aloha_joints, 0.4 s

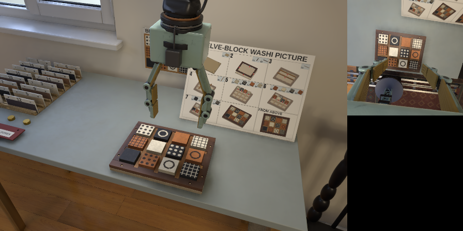R joints 15 34 109 0 37 -14, 729 -183 196, 0 0 -100, -1 -100 0, 120. Torso joints 143. Camera 193 -326 614, 77 22 -60, 30 -96 3
[0.256, 0.600, 1.895, -0.001, 0.648, -0.250, 0.68, 0.143]

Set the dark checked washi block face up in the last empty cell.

done
